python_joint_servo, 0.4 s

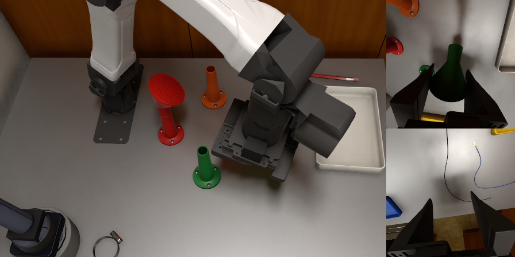R joints 1 23 76 80 90 1, 397 -295 125, 3 -1 -100, 0 100 -1, 75. L joints 30 18 96 76 89 -78, 340 186 71, -15 7 -99, 94 -29 -17, 62. Camera 329 -197 675, -14 54 -83, 99 10 -10
right.servo_j([0.015, 0.401, 1.323, 1.392, 1.577, 0.018])
right.gripper.move(0.075)
left.servo_j([0.521, 0.316, 1.677, 1.319, 1.556, -1.355])
left.gripper.move(0.062)

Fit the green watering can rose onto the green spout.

left.servo_j([0.465, 0.101, 1.685, 1.433, 1.165, -1.443])
left.gripper.move(0.052)
